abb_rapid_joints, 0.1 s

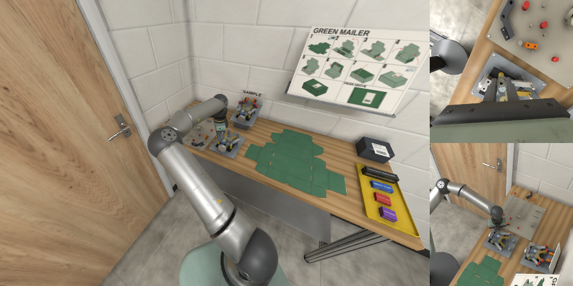R joints -32 63 -81 91 63 82 49, 586 -126 71, 0 0 -100, 97 -23 0, 19. Torso joints 480. Base. Head -21 44. Camera 10 120 627, 67 -26 -69, -36 -93 0
MoveAbsJ [-31.8,63.2,-81.2,90.5,63.0,81.8,48.9], vmax, fine, tool0;
g_MoveTo 18.6;
Set_torso [479.8];
Set_base [0.0,0.0,0.0];
Set_head [-20.9,43.9];

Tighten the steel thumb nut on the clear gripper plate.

MoveAbsJ [-32.3,66.2,-84.5,90.3,66.1,84.7,74.4], vmax, fine, tool0;
g_MoveTo 0.0;
Set_head [-20.7,43.8];
